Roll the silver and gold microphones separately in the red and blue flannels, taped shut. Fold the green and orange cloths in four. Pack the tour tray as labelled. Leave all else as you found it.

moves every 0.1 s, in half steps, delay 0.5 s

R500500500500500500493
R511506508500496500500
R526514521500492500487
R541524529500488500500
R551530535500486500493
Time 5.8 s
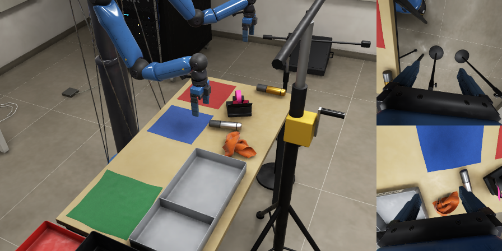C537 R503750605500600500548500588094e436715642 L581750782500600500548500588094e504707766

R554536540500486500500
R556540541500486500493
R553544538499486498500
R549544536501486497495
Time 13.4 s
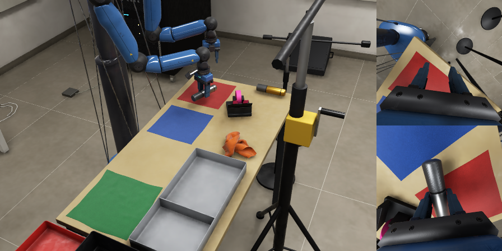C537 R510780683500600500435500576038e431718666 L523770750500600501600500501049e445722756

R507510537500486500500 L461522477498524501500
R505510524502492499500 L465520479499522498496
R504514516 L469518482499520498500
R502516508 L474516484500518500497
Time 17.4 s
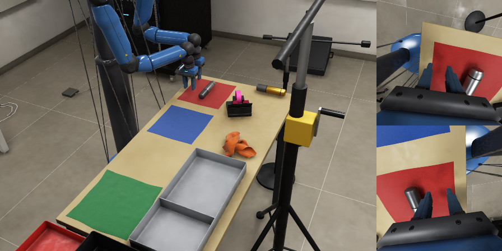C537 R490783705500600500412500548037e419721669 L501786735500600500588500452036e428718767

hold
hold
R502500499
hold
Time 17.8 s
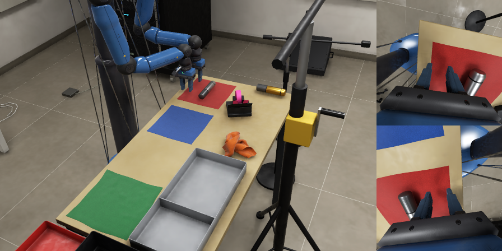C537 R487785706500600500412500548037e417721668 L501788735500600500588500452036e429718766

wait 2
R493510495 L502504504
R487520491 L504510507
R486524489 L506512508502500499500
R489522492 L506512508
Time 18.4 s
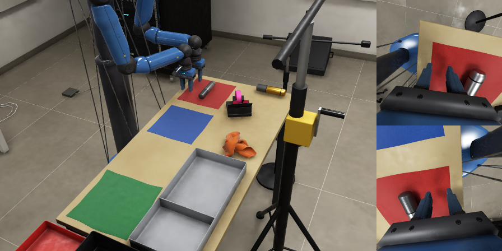C537 R487785705500600500412500548037e417721668 L501788735500600500588500452036e429718766

R491518496 L503512505
R495514498 L501510502
R497510499 L501508502
R500506500 L501506502
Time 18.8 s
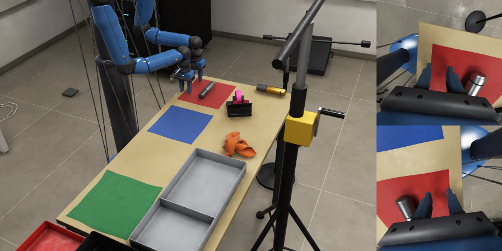C537 R485788704500600500412500548037e415722667 L502790736500600500588500452036e429718766

R500504500
hold
hold
hold
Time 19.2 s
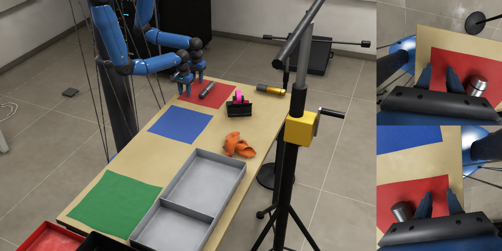C537 R484792703500600500412500548037e414722666 L503792737500600500588500452036e429718765

R500502500 L498502501
R500504500 L498506501
hold
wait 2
R500502500500500500494 L500502500500500500495
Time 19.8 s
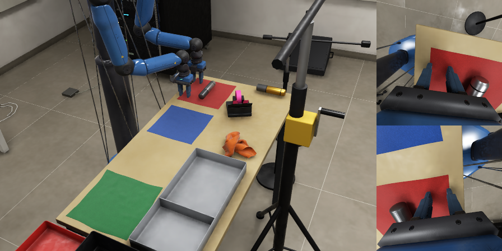C537 R484793703500600500412500548037e414722666 L503793737500600500588500452036e429718765

hold
hold
hold
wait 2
R499502498500500500495 L502502499500500500495
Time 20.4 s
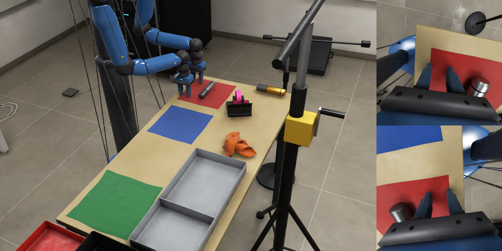C537 R484793703500600500412500548037e414722666 L503793737500600500588500452036e429718765

R501502497 L504502498
R505502497500500500495 L505502497500500500495
R507502496 L505502497
R504502496500500500495 L505502497500500500495
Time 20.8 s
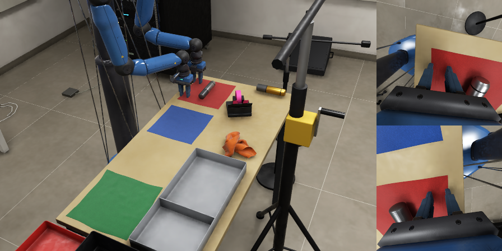C537 R484793703500600500412500548031e414722666 L502793737500600500588500452031e429718765

R504502496 L505502497
R505502497500500500496 L505502497500500500495
R505502497 L505502497
R505502497500500500494 L505502497500500500494
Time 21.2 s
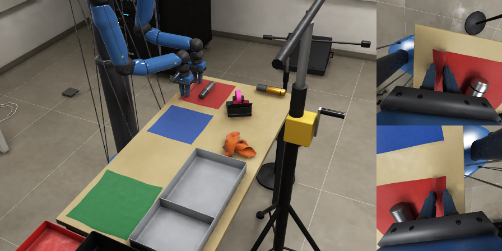C537 R484793703500600500412500548021e414722666 L503793737500600500588500452022e430718765

R505502497500500500494 L507502496500500500494
R507502496 L507502496
R509502496 L507502496
L505502497
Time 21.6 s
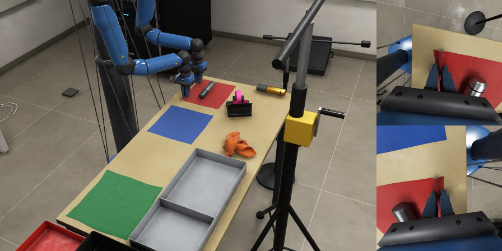C537 R485793702500600500412500548012e415722666 L504793736500600500588500452012e431719764

R504502498 L504502498
hold
hold
hold
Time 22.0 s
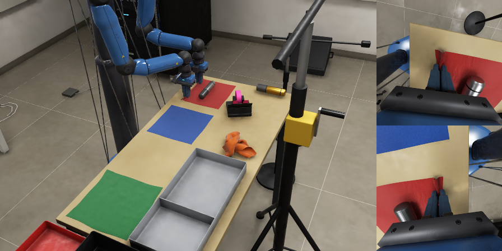C537 R486793702500600501412500548008e416722666 L505793736500600500588500452007e432719764

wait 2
R504494498 L501492497501500502500
R505484497501500502500 L503484496502500504500
R507476496502500504500 L507476496502500504500
R509474496503500505500 L509474496503500505500
R509476496503500505500 L508474494503500505500
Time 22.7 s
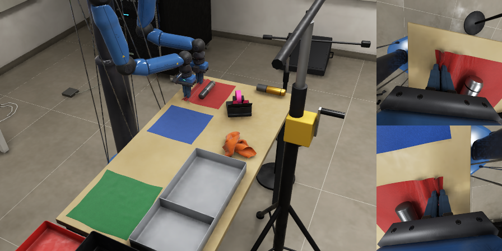C537 R487793701500600500412500548008e416721667 L506793735500600500588500452007e433719764

R511476495503500505500 L508476494503500505500
R513476494503500505500 L511478495503500505500
R513478494503500505500 L514480493503500505500
R514482493503500505500 L514482493503500505500
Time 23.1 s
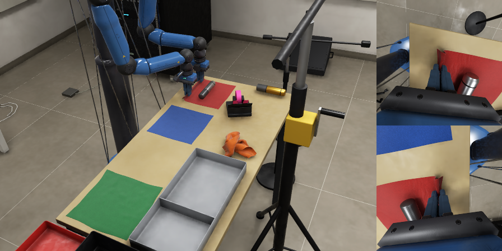C537 R488790701498600501412497548008e417721667 L507789735498600502588503452007e434720764

R514482493502500504500 L514482493503500505500
R514484493502500504500 L513482491503500505500
R515484490503500505500 L515484490502500504500
R517486489503500505500 L518486491502500504500
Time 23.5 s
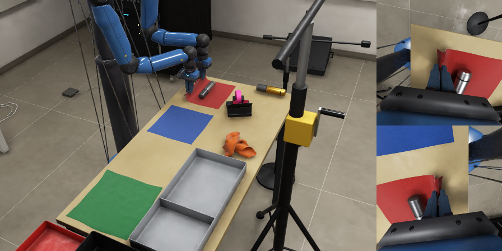C537 R491784699494600504413493548008e420721667 L509784733494600504588507452007e438721762

R520486490503500505500 L520486490503500505500
R520488490503500505500 L520488490503500505500
R521488489503500505500 L520490490503500505500
R519492488503500505500 L521492487504500507500
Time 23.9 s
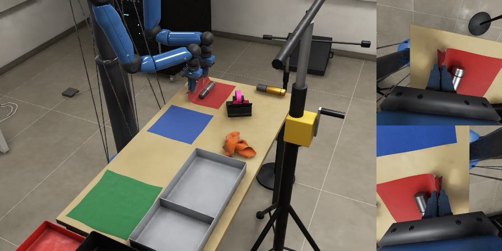C537 R494781698490599506413489548008e424720668 L512780731490599506587512452007e444722760

R520496490503500505500 L521494487505500506500
R520500490504500507500 L520500490505500506500
R521502489504500507500 L520504490504500507500
R519506488504500507500 L519506488504500507500
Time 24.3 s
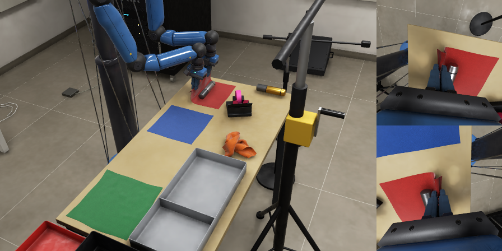C537 R498778695486599508413484548008e429719668 L517777729486599507587516453007e450722757

R519508488504500507500 L519508488504500507500
R520508490504500509500 L518508491504500509500
R518510491507500510500 L518510491504500509500
R516514492508500512500 L517514489505500511500
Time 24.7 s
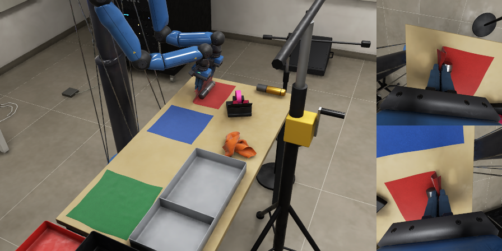C537 R502777693482598510414479547008e435717668 L521777727482598511586521453007e458723754

R516518492506500513500 L515516490507500514500
R514516493505500511500 L513516494506500513500
R509512496504500509500 L511514495504500509500
R503506496503500505500 L505508497503500505500
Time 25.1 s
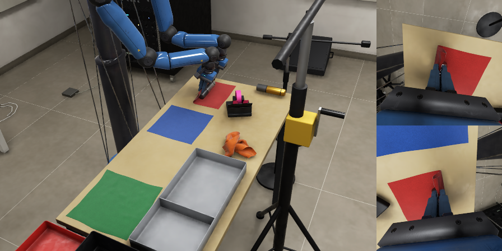C537 R506779691476596513416472546008e443713668 L525779725476596514584528454007e466722750

hold
hold
R498500501
hold
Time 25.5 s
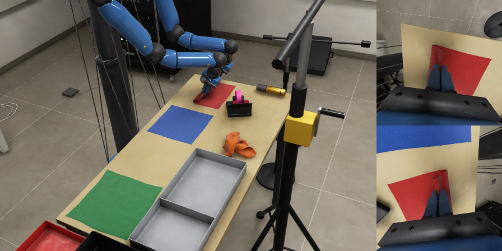C537 R510782689467593518419462544008e453708667 L528782723466592518581538456007e476720746

hold
R505502497 L504502498
R507502496500500500514 L507504496500500500515
R509502496 L509504496
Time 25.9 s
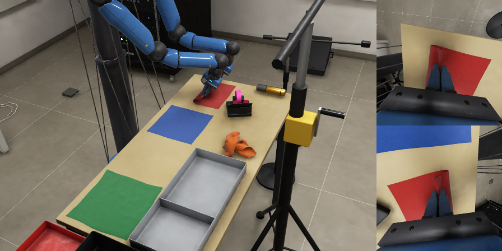C537 R510783689465591520420460544008e455706667 L529783722464591520580541456007e478719744

R509504496500500500520 L508502494500500500521
R508504494 L508504494
R508504494500500500525 L509504496499500498508
R511504495499500498500 L511504495
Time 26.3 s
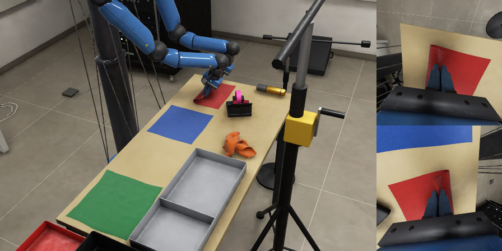C537 R511784688465592520420460544008e456706667 L530784722464591520580541456007e478719744

R511504495498500496500 L511504495498500496500
R513504494498500496500 L513504494
R512506492497500495500 L513506494497500495500
R514506493496500493500 L513506491496500493500
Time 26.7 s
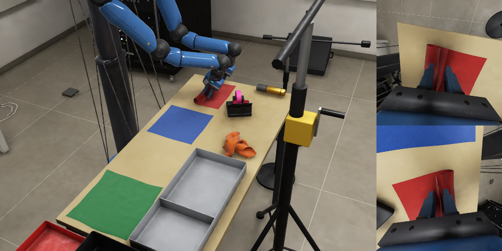C537 R513784687465591520420460544023e459704667 L531784721464591520580541456028e481718743

R513506494496500493506 L512504492496500493506
R511500495495500489500 L511500495495500489500
R508494494492500488510 L509494496493500486510
R507486496490500485500 L507486496492500484500
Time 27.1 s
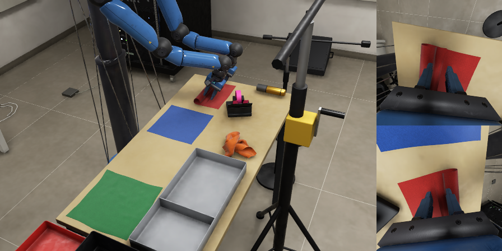C537 R515786686466592519419461544034e461702667 L534785720466592519581539456034e482718742

R505482497491500482508 L504480498490500485513
R500476500491500482500 L500476500489500483500
R496472502491500482503 L498472501490500480503
R493472504492500484500 L495472503492500484500
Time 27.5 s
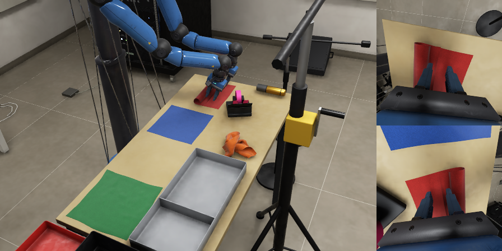C537 R518787685472595516417468545034e460703667 L537786718472595516583532455034e482718743

R491476504494500487500 L493476504494500487500
R495486503495500494500 L495486503496500493500
hold
R502500499500500500500
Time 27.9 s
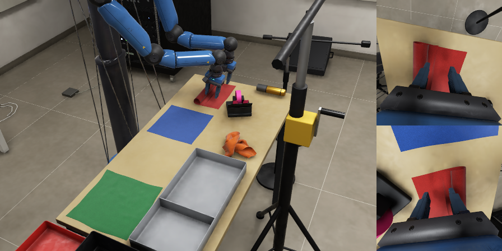C537 R519782684484598509414482547047e451709667 L538782718484598509586518453047e475720746

hold
hold
hold
R496496491499500498503 L496498497498508496500
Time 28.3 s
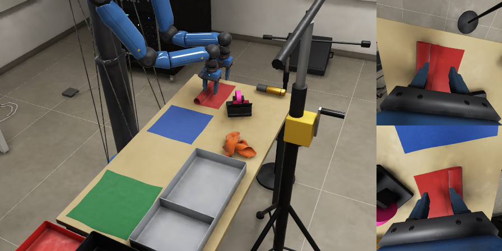C537 R518777685494600503413493548050e443713668 L536777718494600504588507452050e467722749

R491494478498500496504 L494498496497514495503
R487494469 L491498496497518495500
R484494463498500496505 L491498496496522493504
R482494460 L490496494496524491500
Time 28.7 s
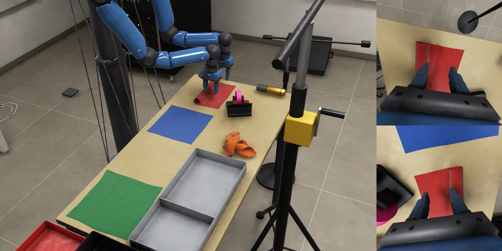C537 R518778684494600504413493548050e443713668 L537778718494600504588507452050e468722749

R481494458498500496500 L488498495496526491500
R484492459497500495500 L487498493495528489500
R486492462496500497504 L486498494495530489503
R487494471497500499500 L486498494496532488500
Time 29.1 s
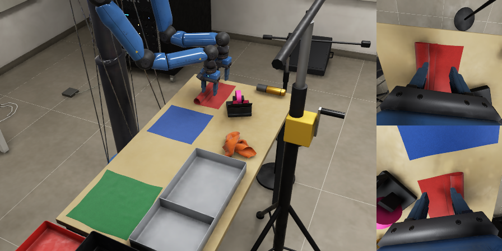C537 R516776679496600503412495548056e440715666 L535777717498600502582503442054e465722750

R491496478499500498500 L486498494496532488500
R494498487 L484498495496530488500
L483498493496530488500
L483498493498528487500
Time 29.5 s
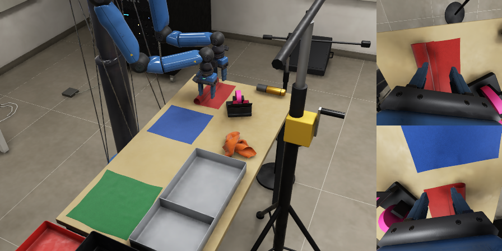C537 R512775670499600501412499548060e434717663 L533777716506600498568495427057e459722753

L484498495498526487503
L485498496498526487500
L485500496500524487504
L483500497502524486500
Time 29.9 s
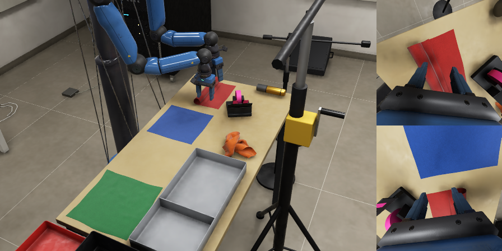C537 R511774666500600501412500548060e431718662 L529776715514599493547487413057e452723757

L481500498504526485500
L479502499503528483500
L479504502504530482500
L476504501504530480500
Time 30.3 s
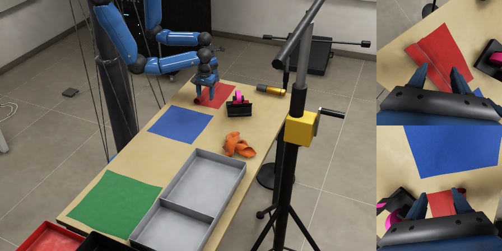C537 R511774666500600500412500548060e431718662 L526776713521597488527483405057e446722761

L476504501504530480500
L474504502505530479500
L474506502505528479503
L477506503504526480500
